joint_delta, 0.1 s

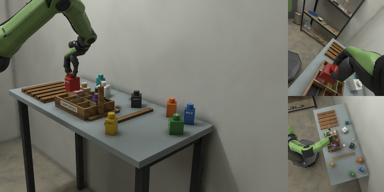R joints -21 138 113 40 88, 437 -231 189, 2 2 -100, 27 96 3, 23, tips 15 27 124, 24 65 126, 6 65 125, -10 43 56. Torso joints 632. Base. Camera -650 -1185 557, 84 44 -32, 47 -88 4

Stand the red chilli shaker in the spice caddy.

R501500498504501485t501512497i499492498m501495498r500499501 T491 B500500500
